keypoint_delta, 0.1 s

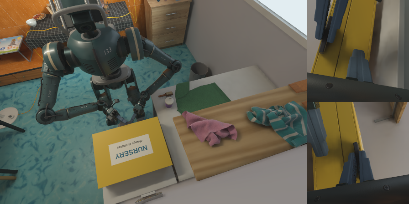R -203 832 336, 82 9 -56, 3 -99 -10, 8. L -178 891 361, -45 25 -85, -8 94 32, 0. Base. Camera 1730, -2 86 50, 100 3 0

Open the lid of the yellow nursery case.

R500499500500495500500504501 L499499499
